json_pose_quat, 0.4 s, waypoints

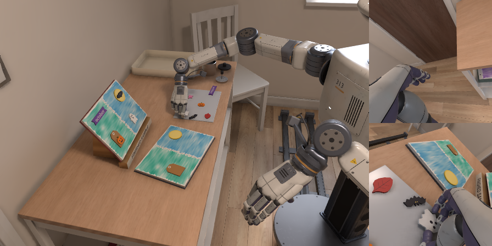R 536 -491 5, 0 0 -100, 38 92 0, 21, tips 16 22 107, 17 72 108, 6 43 74, -10 40 66, -22 39 60. L 532 232 225, 0 0 -100, -100 0 0, 96, tips 15 12 123, 21 -106 124, 4 -106 125, -13 -107 122, -28 -104 102. Base. Camera 826 596 813, -20 -77 -61, -96 29 -4
{"right": {"position": [0.536, -0.491, 0.005], "rotation": [0.000, 0.195, 0.981, 0.002], "gripper": 0.021, "thumb": [0.016, 0.022, 0.107], "index": [0.017, 0.072, 0.108], "middle": [0.006, 0.043, 0.074], "ring": [-0.010, 0.040, 0.066], "little": [-0.022, 0.039, 0.060]}, "left": {"position": [0.532, 0.232, 0.225], "rotation": [0.001, 0.707, -0.707, 0.000], "gripper": 0.096, "thumb": [0.015, 0.012, 0.123], "index": [0.021, -0.106, 0.124], "middle": [0.004, -0.106, 0.125], "ring": [-0.013, -0.107, 0.122], "little": [-0.028, -0.104, 0.102]}, "base": [0.000, 0.000, 0.000]}

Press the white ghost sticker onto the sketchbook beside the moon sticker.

{"right": {"position": [0.536, -0.491, 0.014], "gripper": 0.015, "thumb": [0.017, 0.026, 0.105], "index": [0.018, 0.066, 0.106], "middle": [0.006, 0.043, 0.070], "ring": [-0.010, 0.040, 0.063], "little": [-0.020, 0.039, 0.056]}, "left": {"position": [0.532, 0.232, 0.226]}}
